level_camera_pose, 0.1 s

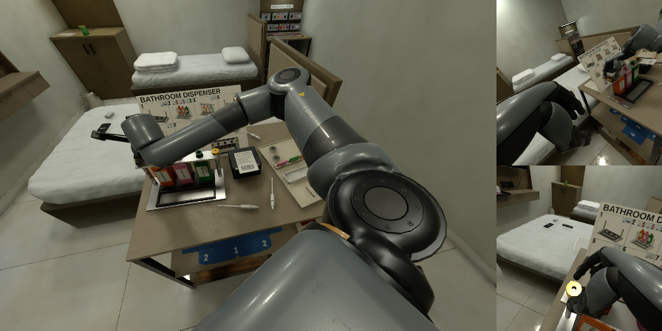R -368 405 400, -43 90 -11, -22 1 98, 19, tips 17 22 124, 26 72 125, 6 44 75, -13 40 67. L -629 261 150, 34 94 6, -15 11 -98, 30, tips 17 -24 123, 26 -70 124, 6 -71 124, -13 -40 66. Base. Head -38 48. Camera 564, 0 74 67, 100 0 0
R408601350457590489478501598019t500500500i500500500m500500500r500500500 L343565287534594506485511402030t500500500i500500500m500500500r500500500 B500500500 E500500

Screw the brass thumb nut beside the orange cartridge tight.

Rm500501499 L346566290533594507495510401035t500503500i500498500m500499500
